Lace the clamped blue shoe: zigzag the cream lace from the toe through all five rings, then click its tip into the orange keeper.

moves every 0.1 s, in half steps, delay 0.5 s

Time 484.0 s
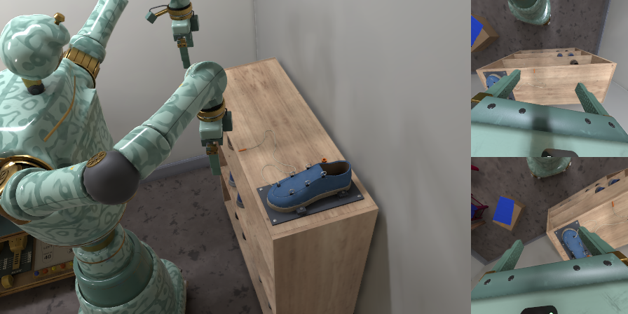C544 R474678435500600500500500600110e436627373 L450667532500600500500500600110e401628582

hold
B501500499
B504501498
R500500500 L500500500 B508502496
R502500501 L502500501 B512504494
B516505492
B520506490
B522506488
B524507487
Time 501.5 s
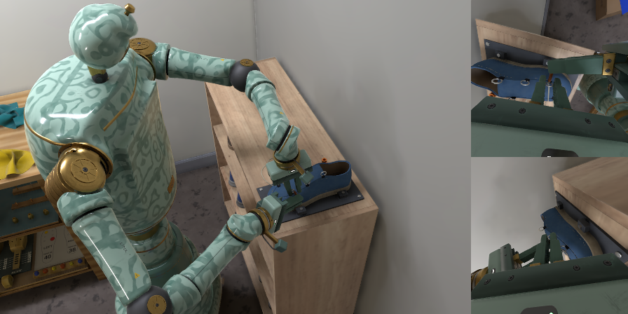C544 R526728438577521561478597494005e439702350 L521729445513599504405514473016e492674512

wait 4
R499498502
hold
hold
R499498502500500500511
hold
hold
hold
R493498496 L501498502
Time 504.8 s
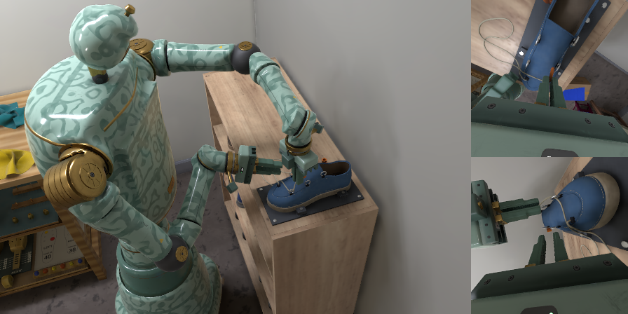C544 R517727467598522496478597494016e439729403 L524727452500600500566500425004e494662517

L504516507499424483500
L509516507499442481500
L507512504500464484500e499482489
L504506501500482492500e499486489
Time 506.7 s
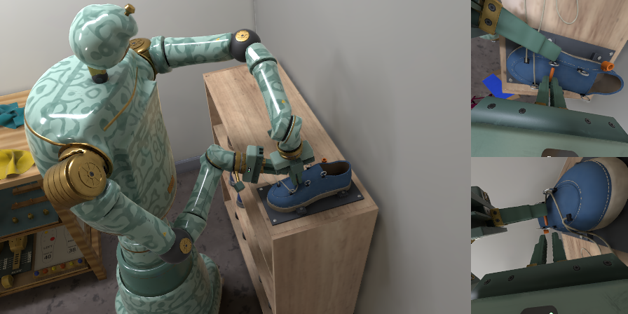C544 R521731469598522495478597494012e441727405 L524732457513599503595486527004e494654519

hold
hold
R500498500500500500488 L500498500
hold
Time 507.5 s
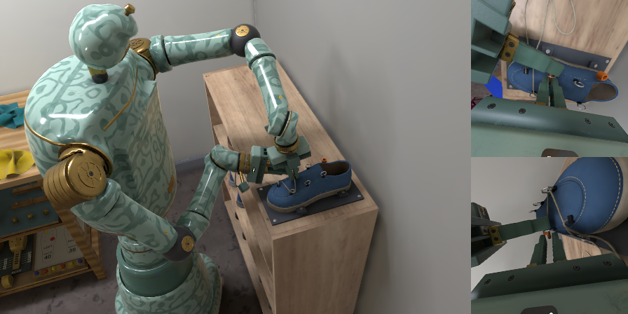C544 R524732469598522495478597494012e442726405 L523732462513599503595486527004e494653524

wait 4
R500496500 L500498500501500498511
hold
hold
hold
R498496506 L498492499
R494496515 L498478499
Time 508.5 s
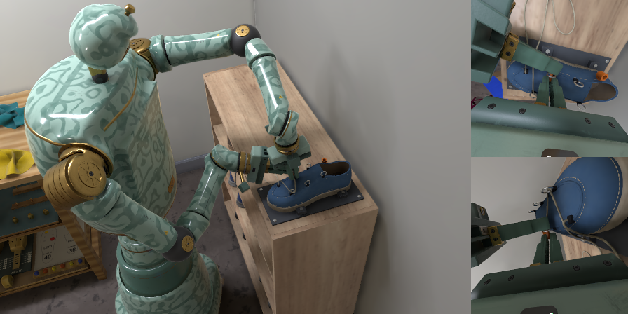C544 R524732469597522495478597494005e442727405 L523732462513599504595486527004e494653524

R491492526 L496470507
R488486534 L492472521
R489478532 L489480532
R491474524 L488490536
R494478515 L491500531
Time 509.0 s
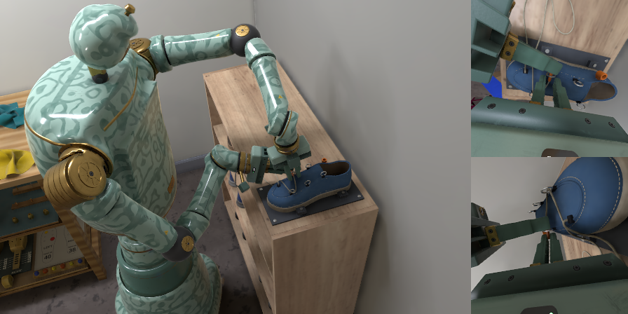C544 R524732469597522495478597494005e442727406 L523731461514599504595486527015e494651524

L496508515
L497508503
hold
hold
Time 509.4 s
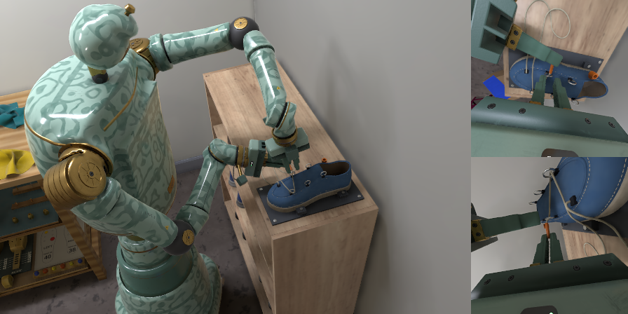C544 R522728475598522495478597494005e442726412 L521726466514599504595485527015e493648530

hold
L500498500500500500484
hold
R500498500
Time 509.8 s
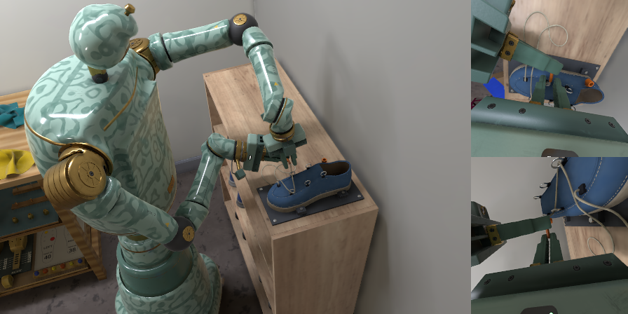C544 R522726477598522495478597494005e442726413 L521727469514599504595486527015e493649532

hold
hold
hold
hold
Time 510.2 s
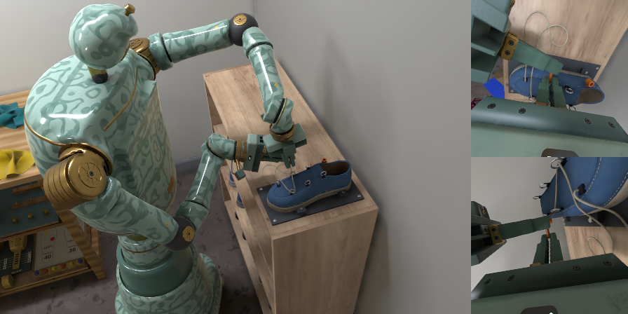C544 R522726477597522495478597494005e442726413 L521727469514599504595486527005e493649532

hold
hold
hold
R500500500500500500511
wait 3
R490498499 L501500502
R478498498e495506495 L505500504
R467496491500498500500 L511496505
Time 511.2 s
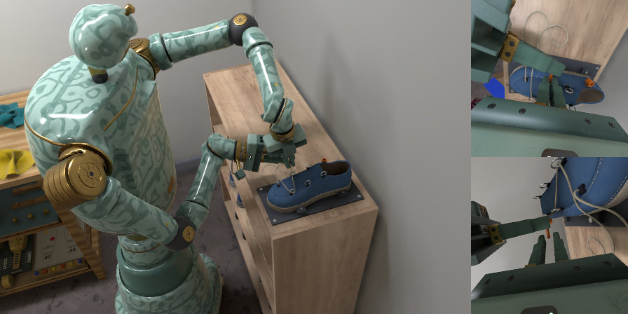C544 R522727477597522495478597494016e442726413 L520727469514599504595486527004e493649532

R464494481500494500500 L514488510
R472494465502486501500 L509478519
R490496447505476504500 L499466535
R506496435507468504500 L486462558499500502500
R511494430507466504500 L471466587499498504500
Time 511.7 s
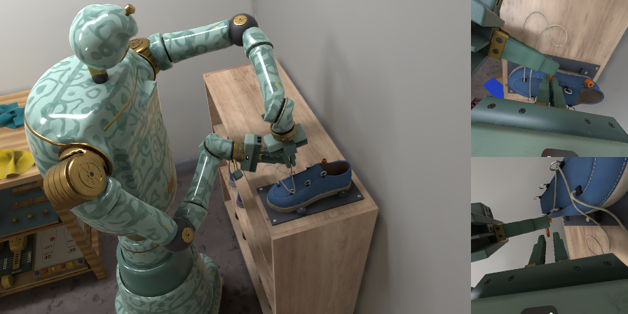C544 R518726476598522496478597494016e441727411 L522727470514599504595486527004e493649533

R512494437507466504500e515446365 L458474611500498506500
R515496446508466502500e514434377 L453478622500500506500
R519498453508466502500 L451478623500500506500
R523498456508466500500 L451478623500500506500
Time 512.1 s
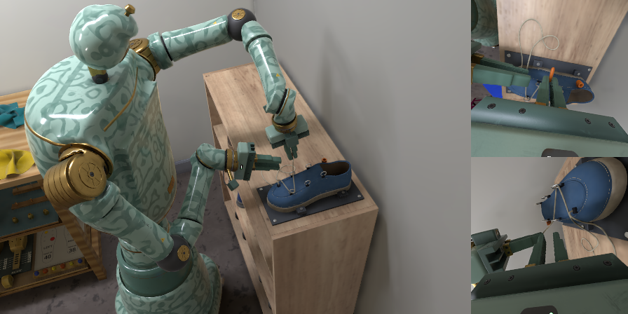C544 R515725468597523509477597493016e440728399 L522722475514599503595485527004e492647537

R522498458508466500500 L450478627500500506500
R520500464508466500500 L452478626500500506500
R513502475508472502500 L452478626
R504504493506482502500 L450478627500500506500
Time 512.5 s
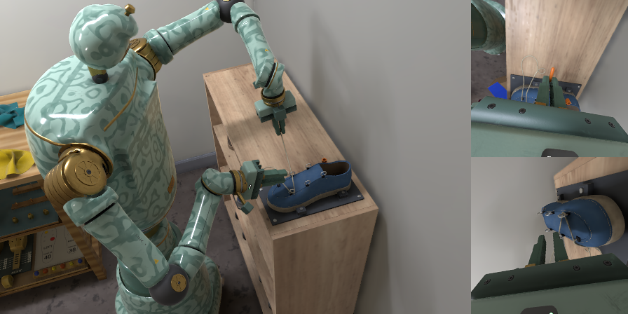C544 R518724455591524533477597493016e443718372 L514717498511599502596489527004e484643558

R499504504502492501500 L450478627500500506500
R498502508500496500500 L450480625500500506500
L452480626502500507500
R500498500 L451478623502500507500
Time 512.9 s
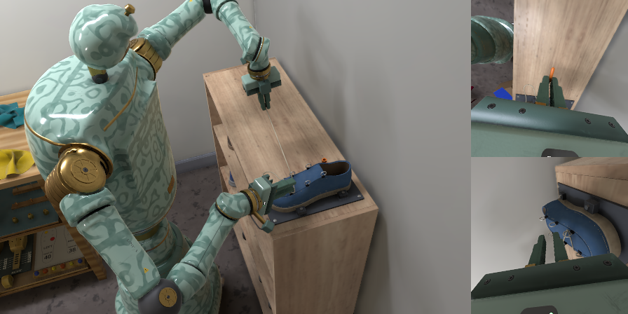C544 R523724447581522555478597493016e442705356 L505712523508600501596492527004e466645582

L451478623500500506500
L453478624500500506500e421556507
L458482611
L469486583
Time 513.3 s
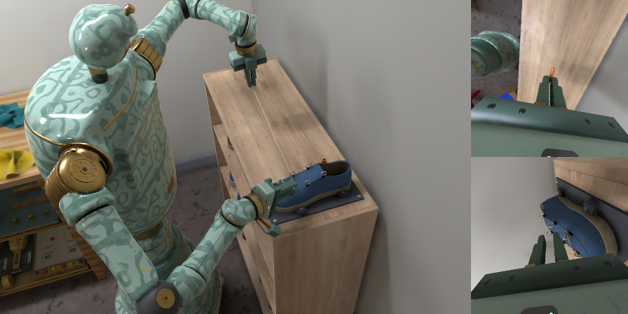C544 R523725447577521561478597493016e442703353 L495707550505600500596495527004e441655597

L486492536503508505500e483496501
L505500483501524502500e512478501
L523510434502544501500
L535516398500562500500
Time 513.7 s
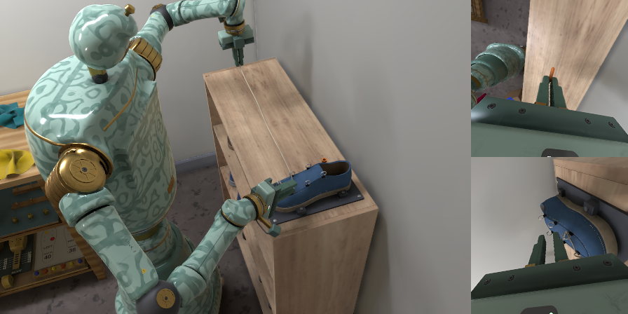C544 R523725447577521561478597493016e442703353 L485703575502600499596498527004e422668601

L542518379500572500500
L544518373498576499500
L542518373498576499500
L542518373498576499500
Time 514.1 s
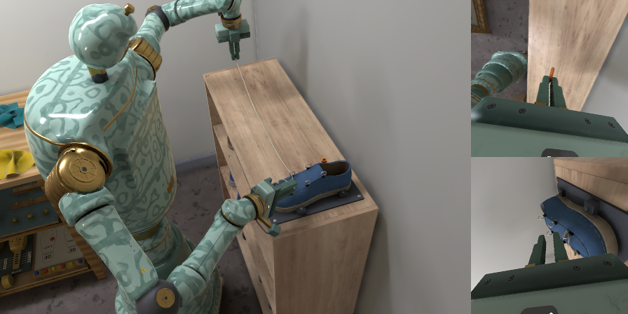C544 R523725447577521561478597493016e442703353 L483702579500600500599500516004e417669601

L544518373498578499500
L544518371498578499500e614460434
L544518371499578498500e608468425
L543518371499578498500
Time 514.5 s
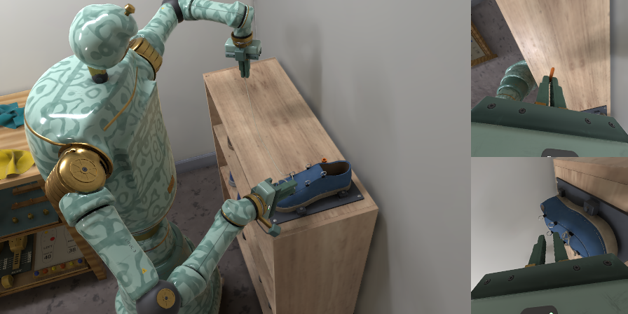C544 R523725447577521560478597493016e442703353 L493707551499600501591501458004e439657598

L542518373498578499500
L544518373498576499500
L545518378498578499500
L542518389498580499500
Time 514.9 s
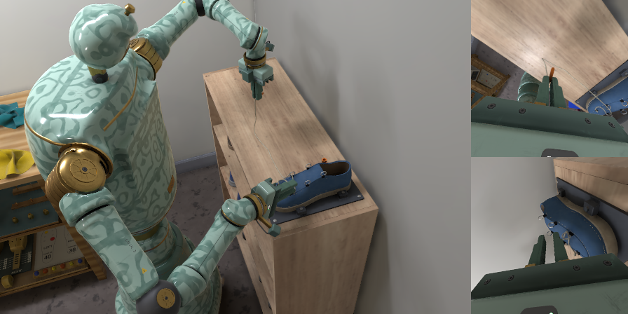C544 R523725447577521560478597493016e442703353 L501710528499600501561501420004e458650589

L541516408498582499500
L541516422499584498500
L540516432499586498500
L542518433498588499500
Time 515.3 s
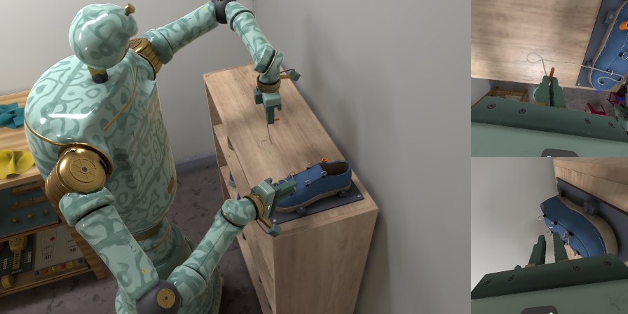C544 R523725447577521560478597493016e442703353 L511715498499600501501501400004e482650564

L539518434500584500500e518532428
L537520434501578498500
L532524438502566494500
L525532449503550488500
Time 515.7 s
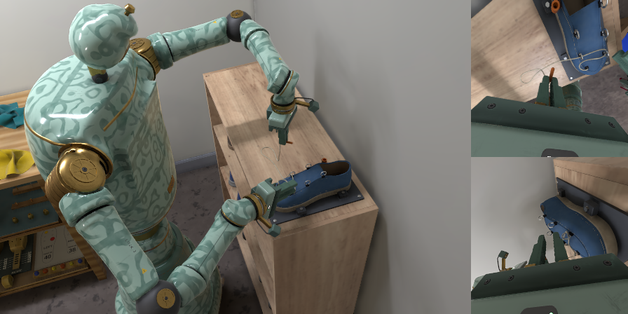C544 R523725447577521560478597493016e442703353 L519719481499600500444500417004e491657547

L516534465505532483500
L509526482505514481500
L504518493504504485500
hold
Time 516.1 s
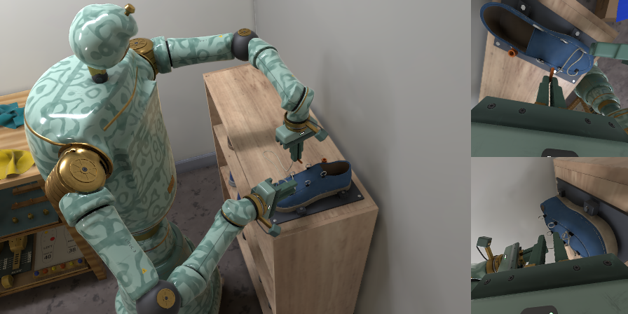C544 R523725447577521560478597493016e442703353 L527724467500600501409500459004e494664532

L500502500
L500500500501498498500
hold
hold
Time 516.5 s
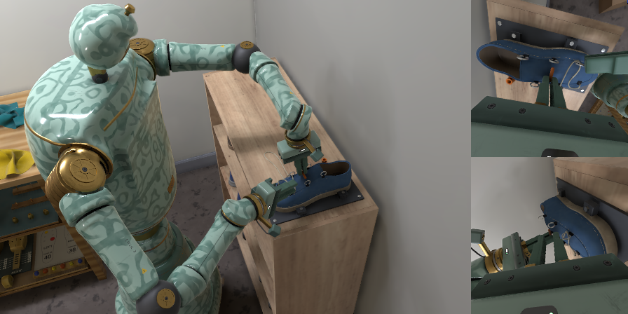C544 R523725447577521561478597493016e442703353 L529729462511599503404511473004e494668527

hold
R508502502500500500496 L501502498
R518506503 L502504494
R528510504 L503504488
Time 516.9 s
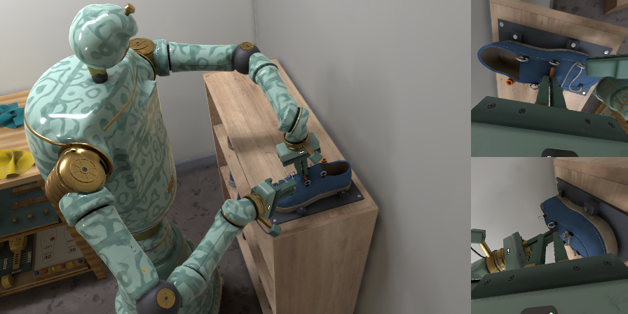C544 R523725447577521561478597493016e442703353 L529730462513599504405514473004e494669526

R534512503 L504502485
R534512505 L504500485
R532512505 L502498484
R527508506 L502498484
R521506506 L504498487
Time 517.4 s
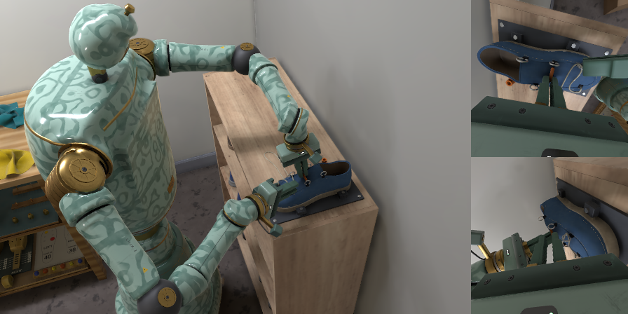C544 R525726448577521561478597493012e443703354 L529731462513599504405514473004e494669526

R514504508
R510502507
hold
hold
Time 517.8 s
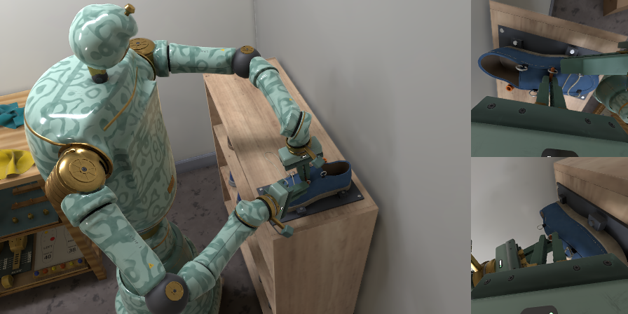C544 R532728449577521561478597493012e447704358 L530731458513599504405514473004e494670522

L498500499
R498498499500500500488
hold
hold
